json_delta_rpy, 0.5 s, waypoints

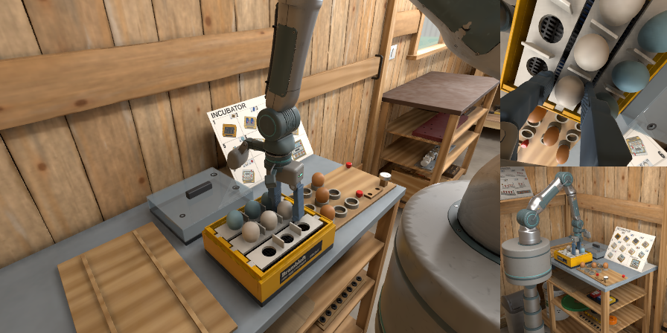R 443 168 939, 0 0 -100, 85 53 0, 49. Base. Camera -115 449 1420, 82 -30 -49, -37 -93 -5

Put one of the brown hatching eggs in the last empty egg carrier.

{"arm": {"position": {"x": 0.8, "y": -4.5, "z": 48.7}}, "base": {"forward": 0.0, "left": 0.2, "turn_left": 0.0}}
